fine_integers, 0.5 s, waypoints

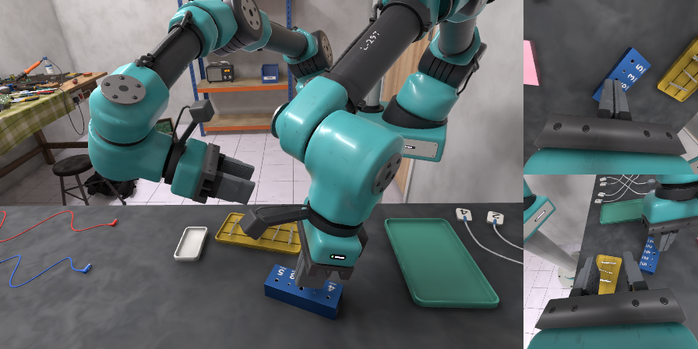R 732 -52 150, -46 78 -42, 86 50 -1, 40. L 794 82 64, 12 -23 -97, -86 -50 1, 1. Camera 1089 188 412, -75 -43 -50, -47 88 -7
73209,-5214,14986,-10330,-17942,-6510,3967,79365,8183,6382,25875,-14830,3278,67

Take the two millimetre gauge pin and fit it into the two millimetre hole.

73208,-5196,14987,-10332,-17940,-6512,3967,79376,8176,5645,25881,-14838,3276,36
